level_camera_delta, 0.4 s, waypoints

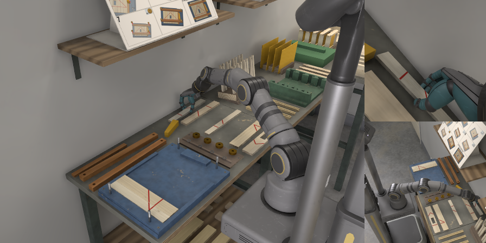R 17 794 1377, 0 100 0, -79 0 61, 24, tips 13 19 105, 18 56 105, 3 56 105. Base. Camera 807, 0 53 85, 100 1 0

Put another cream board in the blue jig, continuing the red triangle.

R498470496500499500483t501516496i499490497m500494498 B500500500
